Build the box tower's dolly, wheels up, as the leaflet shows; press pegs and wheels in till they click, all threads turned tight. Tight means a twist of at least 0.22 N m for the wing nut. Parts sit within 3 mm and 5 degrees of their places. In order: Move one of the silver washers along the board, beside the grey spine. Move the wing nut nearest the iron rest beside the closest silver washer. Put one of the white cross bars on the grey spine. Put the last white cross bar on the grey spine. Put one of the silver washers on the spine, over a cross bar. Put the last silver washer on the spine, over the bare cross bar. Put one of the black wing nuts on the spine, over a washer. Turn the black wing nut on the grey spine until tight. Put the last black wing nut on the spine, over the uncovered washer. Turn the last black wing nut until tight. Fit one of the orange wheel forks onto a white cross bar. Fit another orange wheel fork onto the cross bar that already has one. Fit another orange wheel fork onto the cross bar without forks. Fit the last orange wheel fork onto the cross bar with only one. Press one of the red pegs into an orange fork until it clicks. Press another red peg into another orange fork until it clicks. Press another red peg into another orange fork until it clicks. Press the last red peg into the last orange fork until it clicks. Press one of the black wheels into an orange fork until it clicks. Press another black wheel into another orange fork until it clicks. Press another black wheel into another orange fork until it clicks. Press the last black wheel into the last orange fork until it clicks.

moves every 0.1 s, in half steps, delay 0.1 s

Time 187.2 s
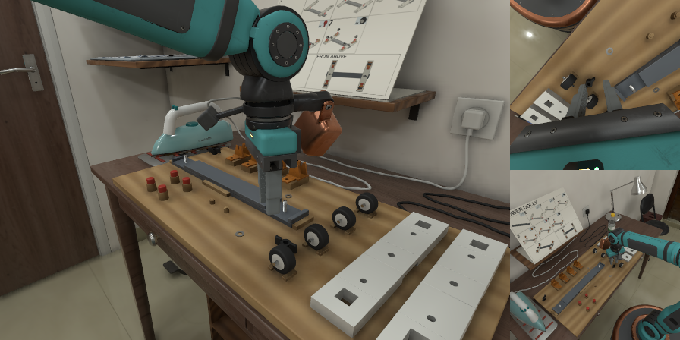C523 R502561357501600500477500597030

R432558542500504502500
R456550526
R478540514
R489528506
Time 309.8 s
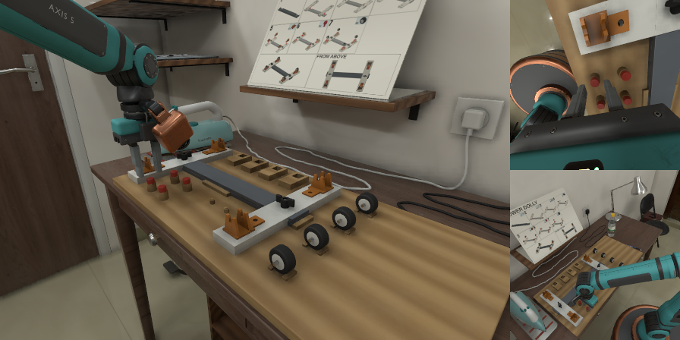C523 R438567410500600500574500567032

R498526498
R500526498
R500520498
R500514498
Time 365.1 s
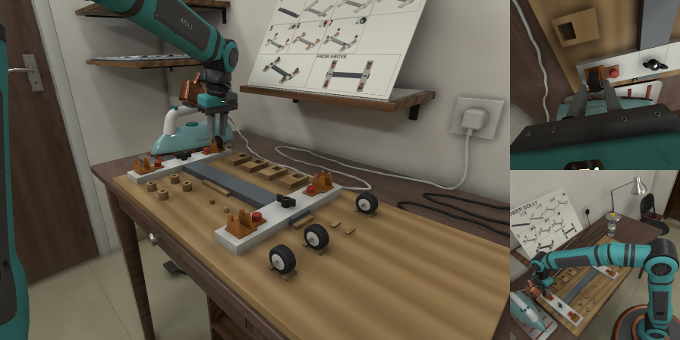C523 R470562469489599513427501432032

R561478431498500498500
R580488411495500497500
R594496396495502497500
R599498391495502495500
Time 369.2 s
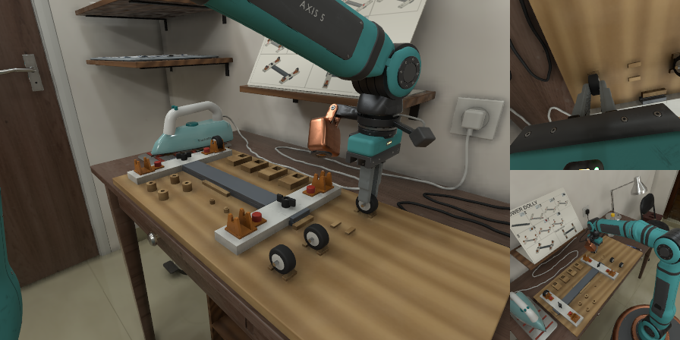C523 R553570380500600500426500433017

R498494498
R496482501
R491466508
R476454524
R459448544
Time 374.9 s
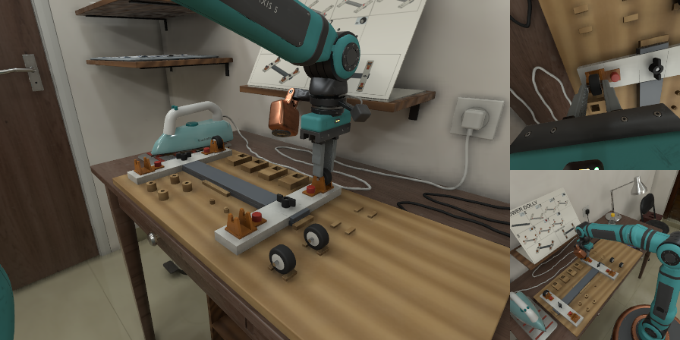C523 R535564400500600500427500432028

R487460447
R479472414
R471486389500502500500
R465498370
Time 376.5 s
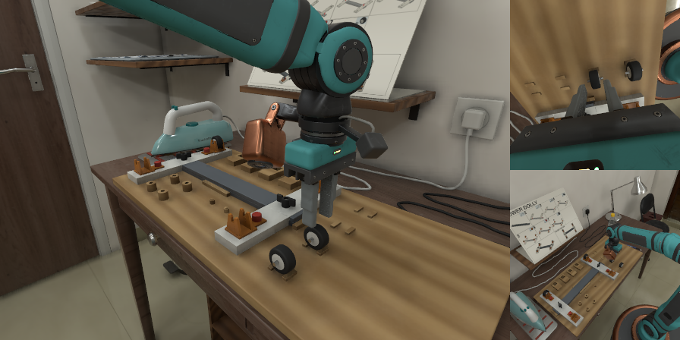C523 R523565353500600500426500433032

hold
R498508500
R498518498
R500524498
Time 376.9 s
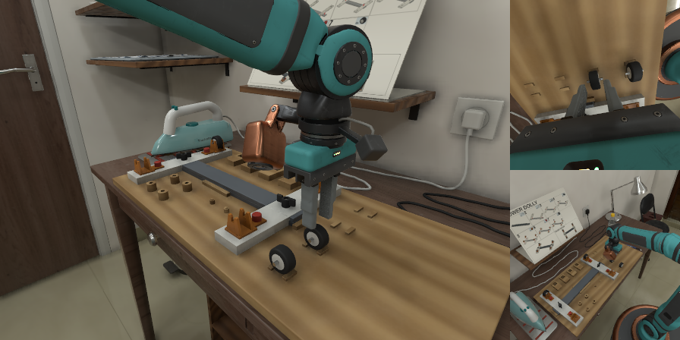C523 R523566353500600500426500433032

R500524498
R500518500
R498512500
R498506500
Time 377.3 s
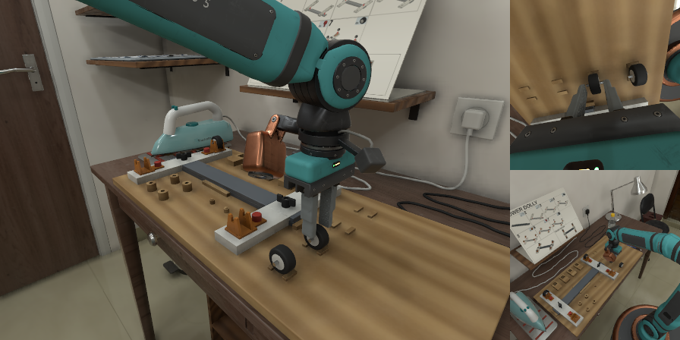C523 R523569353500600500426500433032

hold
hold
R498500498500500500468
hold
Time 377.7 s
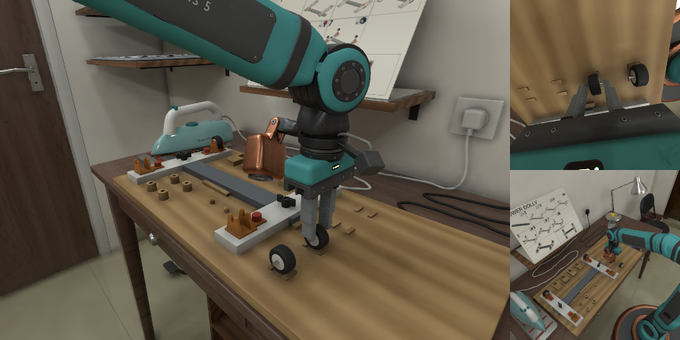C523 R523570353500600500426500433019

hold
hold
R498492500
R496478501
R482464503
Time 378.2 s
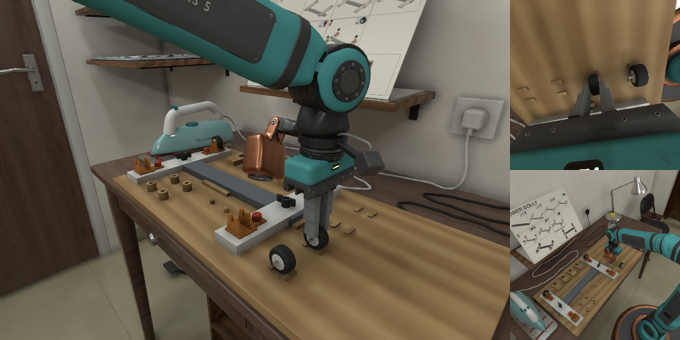C523 R523570353500600500426500433017

R463456507
R433450514
R408446518
R388442523
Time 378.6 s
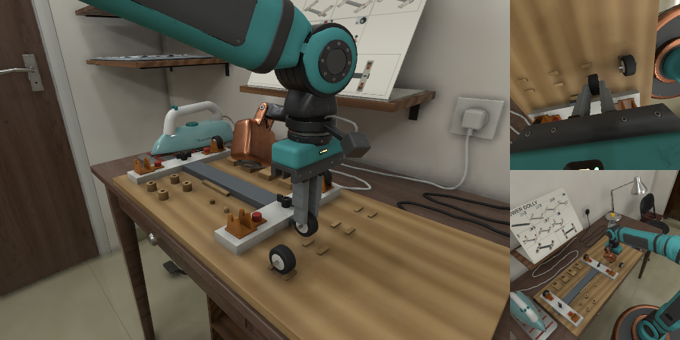C523 R517563354500600500426500433017

R379440525502498500500
R384448522
R402460519
R427482513
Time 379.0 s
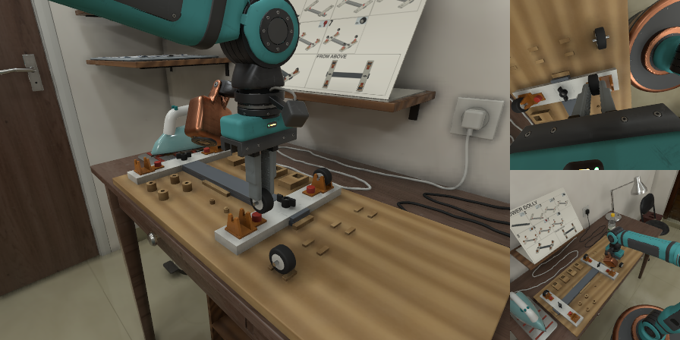C523 R498554358501600500426501433017

R455506508
R474518504
R488520502
R496512501
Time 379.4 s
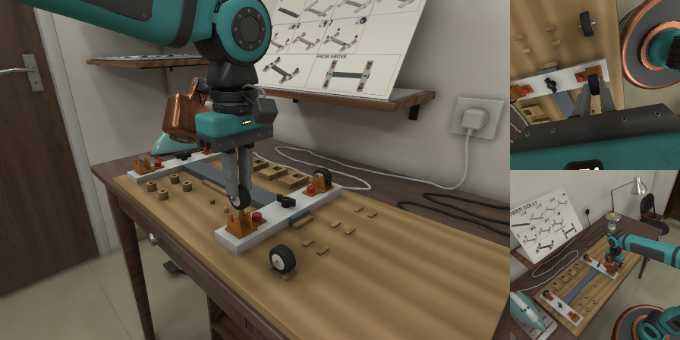C523 R492555359500600500426500432017

hold
hold
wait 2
R498500498
R498504498
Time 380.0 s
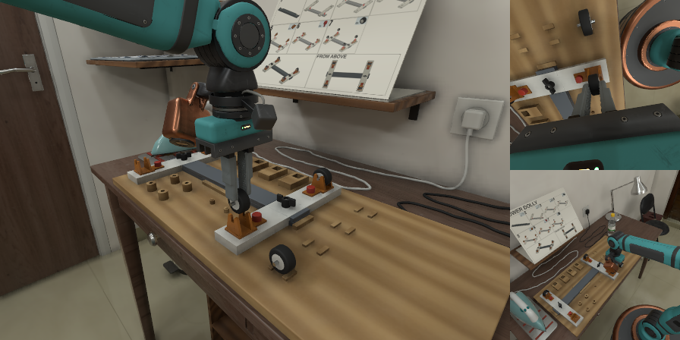C523 R492557360500600500426500432017

R498508498498502500500
R500510500
R500512500
R500512500
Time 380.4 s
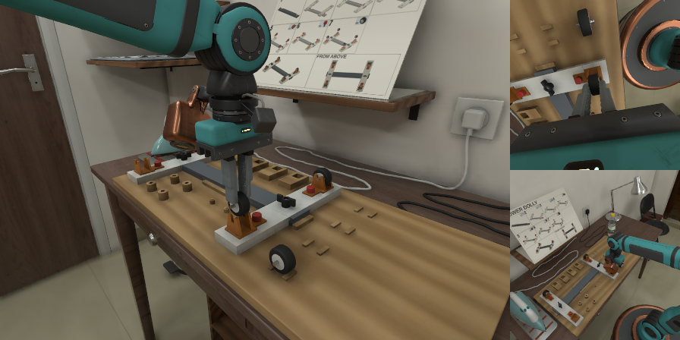C523 R492558359500600500426500433017

R498512498
R498512498
R498514498
R498514500
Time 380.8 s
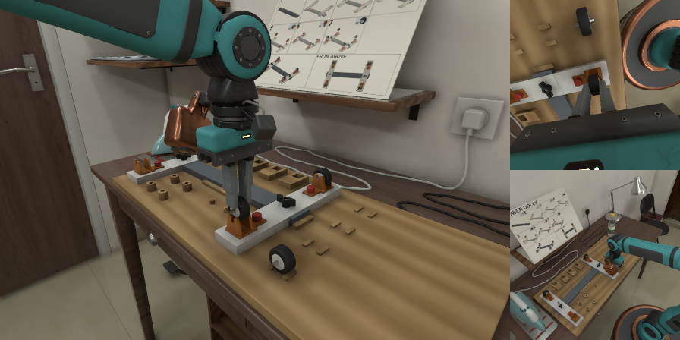C523 R492561359500600499426499433017

R498514500
R498512500
R498512498
R498512498
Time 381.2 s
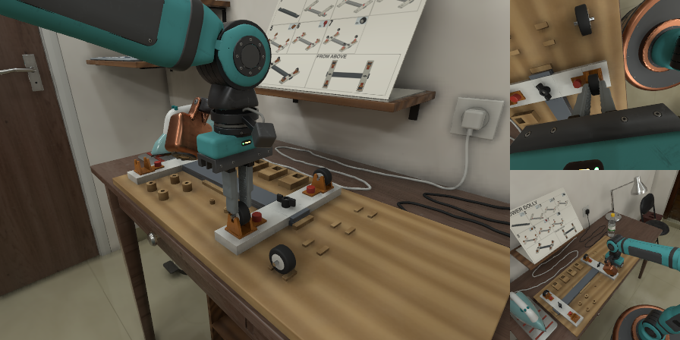C523 R492563360500600499426499433017

R498514498
R500514500
R500512500
R500516500
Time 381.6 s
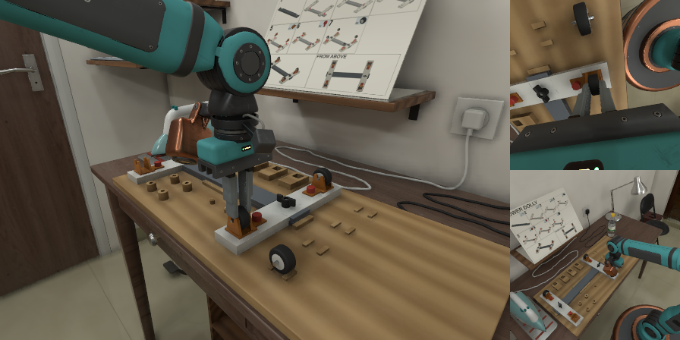C523 R492565359500600499426499433017

R500520500502500500500
R500524500
R500528500
R500532500
hold
R500500500500500500500
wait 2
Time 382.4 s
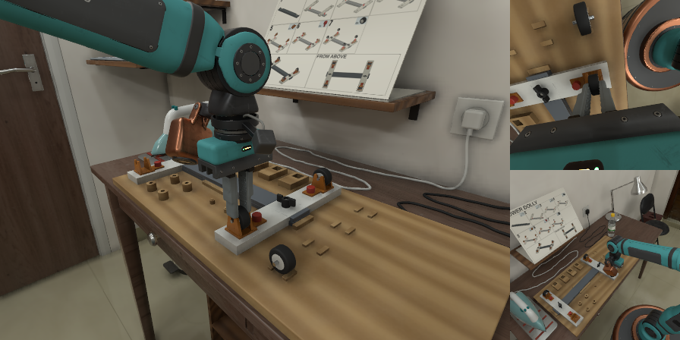C523 R492565360500600500426499433017

hold
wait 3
R498500498500500500511
hold
R498500498
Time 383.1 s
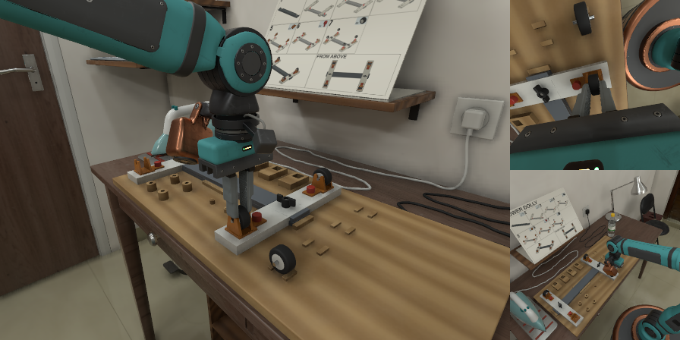C523 R492565360499600499426499433028

hold
R500498498
R500484498
R503470493500500500504
R515462479
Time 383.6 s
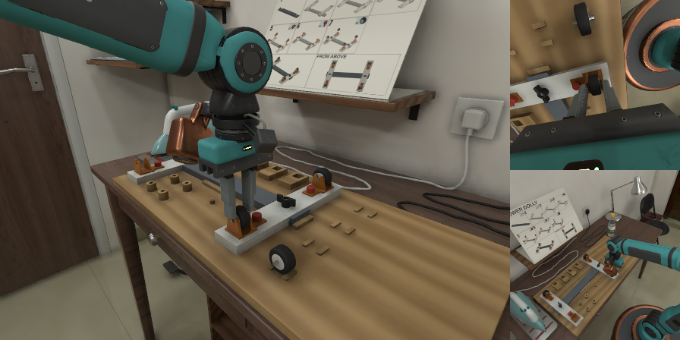C523 R492564359499600499426499433028

R531464458
R553478432
R570492413502500498500
R571504408
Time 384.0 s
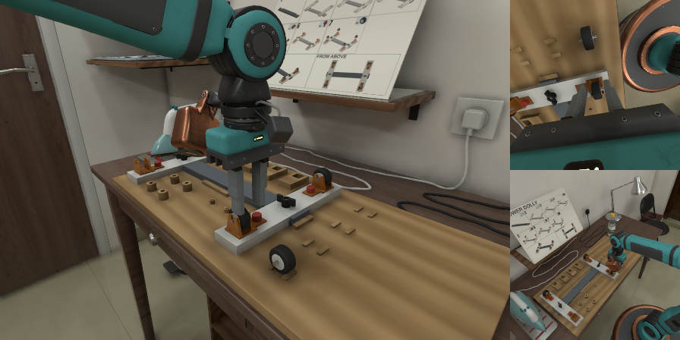C523 R497559353499600500426499433032

R565510416
R546520439
R528528463
R513528481
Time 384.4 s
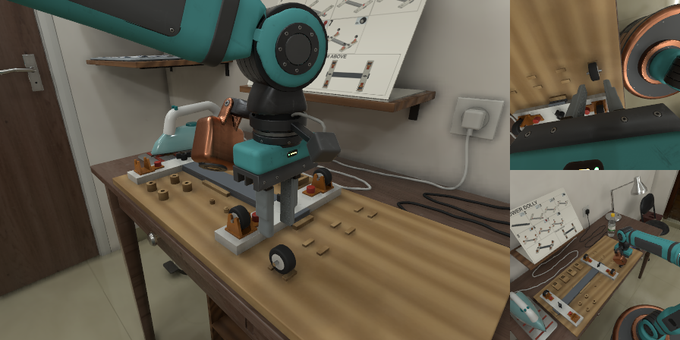C523 R508562340500600501426500433032

R505520491
R501510496
hold
hold
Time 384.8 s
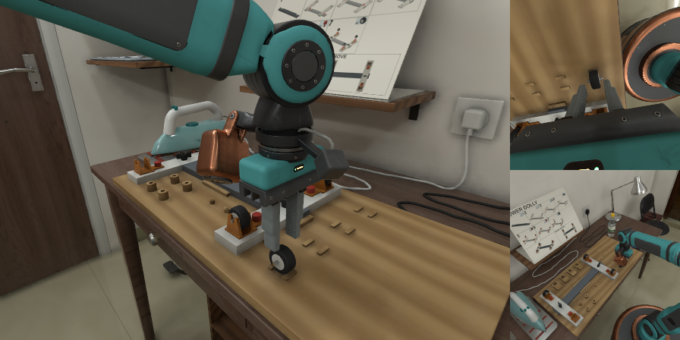C523 R508565339500600500426500433032

hold
R498508500
R498518498
R498526498
R498526498
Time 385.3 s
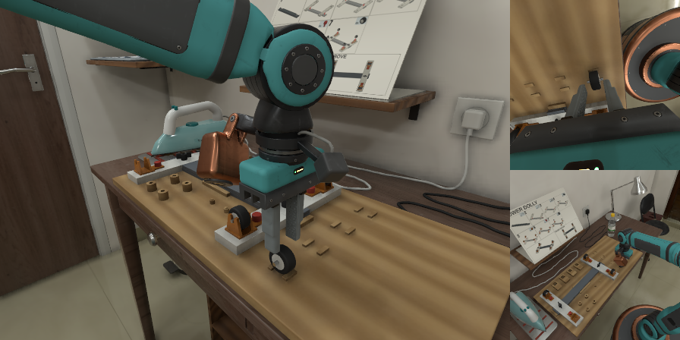C523 R508566339500600500426500433032

R498520500
R500512500
R500506500
hold
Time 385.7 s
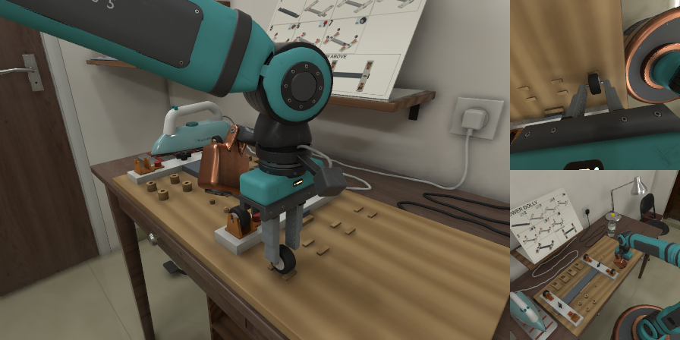C523 R508570339500600500426500433032

hold
R498498498500500500468
hold
hold
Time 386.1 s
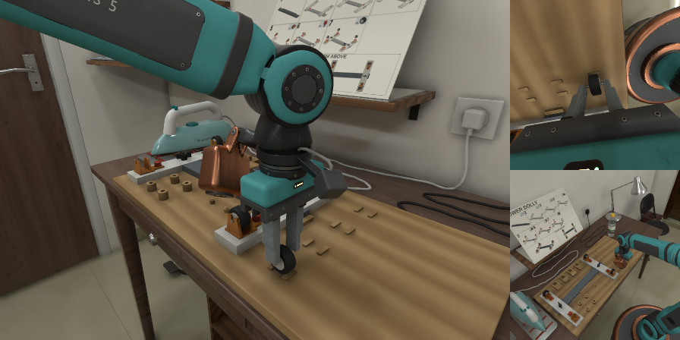C523 R508570339500600500426500433017

R498498500
R498490500
R498474500
R498446500
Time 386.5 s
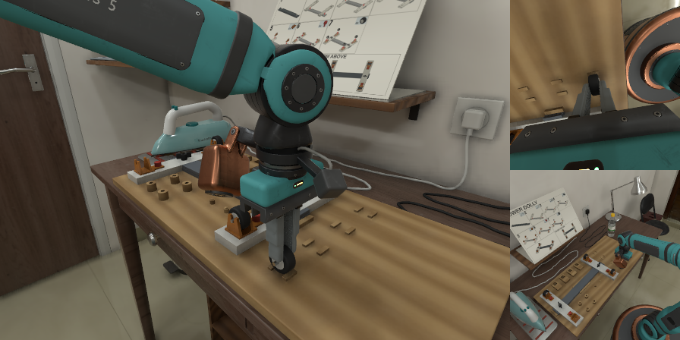C523 R508570339500600500426500433017

R498414500
R490398510
R472400527
R450424551
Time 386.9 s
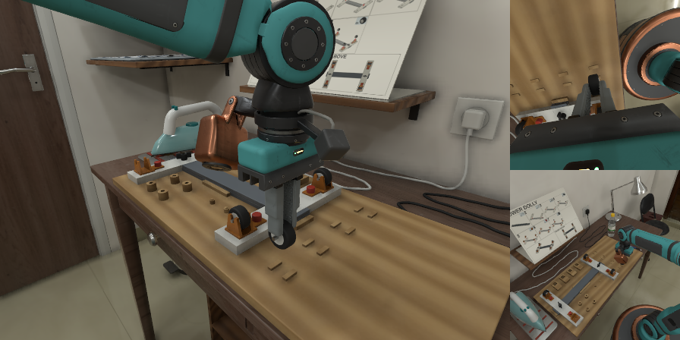C523 R507556341500600500426500433017

R429454573
R414478590
R404492602
R397498607
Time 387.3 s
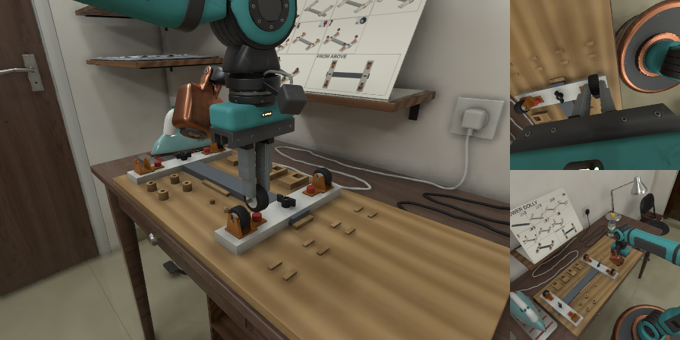C523 R498550351501600499426500433017

R394500612
R392502612502498502500
R392504614
R392504614
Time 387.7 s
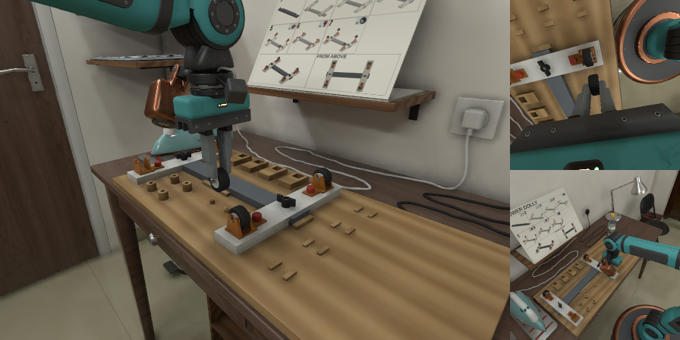C523 R480550371501600499426500433017

R392504614
R392504612
R392504612
R392502612502498502500
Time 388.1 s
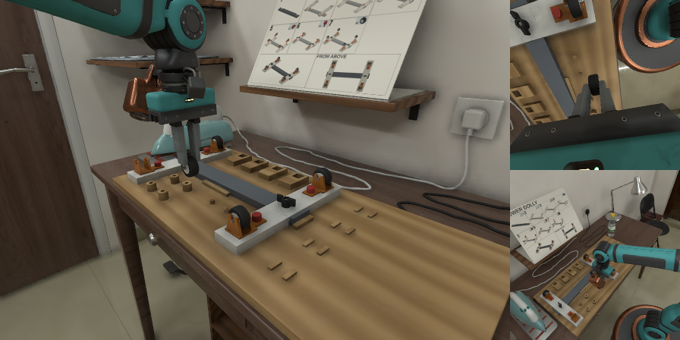C523 R464551388501600500426500432017

R392502614
R392502614
R392504614
R392504614
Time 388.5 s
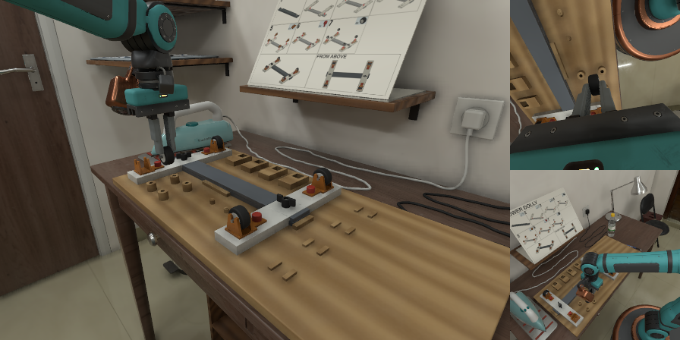C523 R450551403501600500427500432017

R392502614
R398504605
R411506593500498500500
R431512569
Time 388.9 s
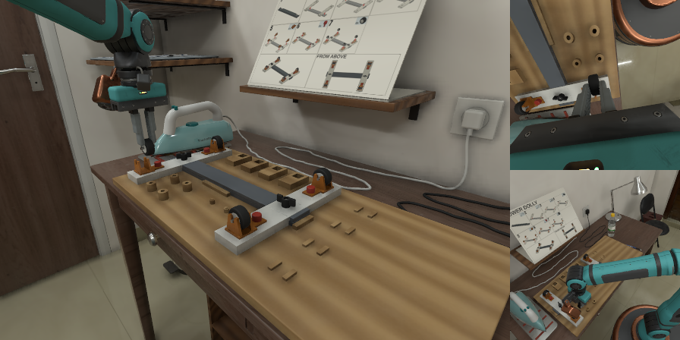C523 R432552422501600500427500432017

R455522544
R476528524
R490522510502500502500
R494514503
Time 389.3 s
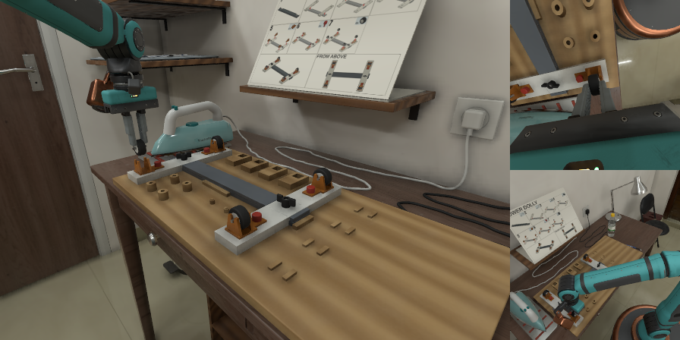C523 R427555428501600500427500431017

hold
hold
R500500498
hold
hold
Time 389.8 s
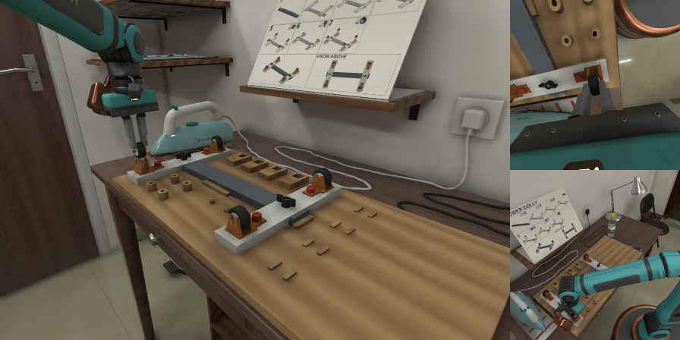C523 R427557429500600500427500431017

R500500498
R500504498
R499508496
R499510496
R499510496
